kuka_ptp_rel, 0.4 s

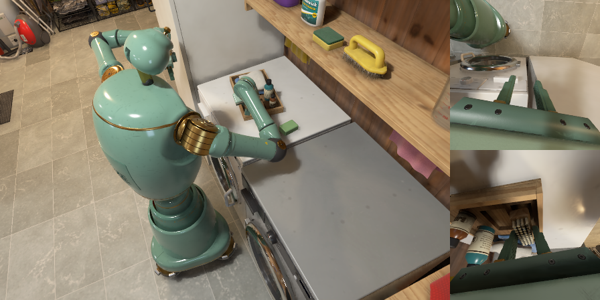R joints 58 30 -55 117 76 -101 40, 512 -57 907, 43 36 -83, -81 57 -17, 32. L joints 122 76 -108 130 131 -109 54, 378 327 975, 0 0 -100, 56 83 0, 39. Torso joints 277. Base. Camera -267 -780 1831, 41 50 -77, 68 -72 -10

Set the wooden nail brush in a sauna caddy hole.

R: PTP_REL {A1 -0.88, A2 0.60, A3 -0.35, A4 1.45, A5 -0.74, A6 0.04, A7 0.76}
R: GRIP(0.6)
L: PTP_REL {A1 0.02, A2 0.03, A3 0.00, A4 0.05, A5 0.01, A6 -0.02, A7 0.02}
